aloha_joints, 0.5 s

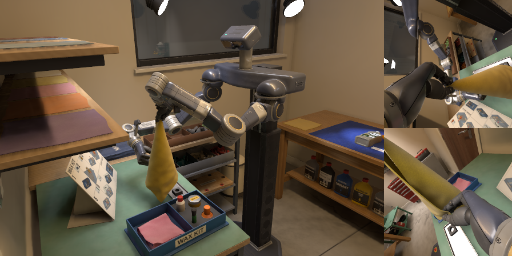R joints 29 52 -49 56 101 -92 -3, 494 -64 991, -71 57 -42, 67 72 -16, 0, tips 15 39 125, 24 50 126, 7 52 126, -10 42 56, -22 42 51. L joints 13 90 -52 56 117 -105 -111, 502 -15 1209, 23 -52 -82, 92 40 0, 0, tips 14 -39 125, 24 -49 125, 6 -49 125, -10 -43 56, -22 -42 51. Torso joints 616. Base. Camera 955 988 1576, -49 -80 -35, -85 53 -3
[0.227, 1.579, -0.900, 0.982, 2.048, -1.833, -1.931, 0.00, 0.014, -0.039, 0.125, 0.024, -0.049, 0.125, 0.006, -0.049, 0.125, -0.010, -0.043, 0.056, -0.022, -0.042, 0.051, 0.498, 0.910, -0.849, 0.978, 1.761, -1.613, -0.061, 0.00, 0.015, 0.039, 0.125, 0.024, 0.050, 0.126, 0.007, 0.052, 0.126, -0.010, 0.042, 0.056, -0.022, 0.042, 0.051, 0.616, 0.000, 0.000, 0.000]

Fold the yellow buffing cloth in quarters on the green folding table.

[0.289, 1.534, -0.883, 1.091, 2.033, -1.728, -1.750, 0.00, 0.017, -0.056, 0.118, 0.021, -0.040, 0.121, 0.006, -0.042, 0.121, -0.010, -0.043, 0.056, -0.021, -0.042, 0.051, 0.565, 0.906, -0.860, 1.071, 1.711, -1.607, -0.006, 0.00, 0.016, 0.058, 0.119, 0.021, 0.041, 0.122, 0.006, 0.042, 0.122, -0.011, 0.042, 0.056, -0.021, 0.041, 0.052, 0.616, 0.000, 0.000, 0.000]
